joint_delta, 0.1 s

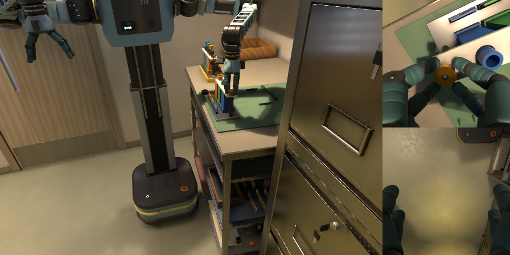R joints 101 94 -77 136 -73 107 134, 303 -329 1209, 0 0 -100, 0 100 0, 112, tips 19 -66 131, 19 66 131, -19 66 131, -19 -66 131. L joints 52 82 -69 121 -103 79 -168, 375 335 1009, 0 0 -100, -88 47 0, 15, tips 19 16 131, 19 -15 131, -19 -15 131, -19 15 131. Torso joints 839. Base. Camera 1253 -18 1402, -84 16 -52, 22 97 -6

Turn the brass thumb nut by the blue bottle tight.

L496500509501503504724505t500501500i500497500m500497500r500502500 B500500500
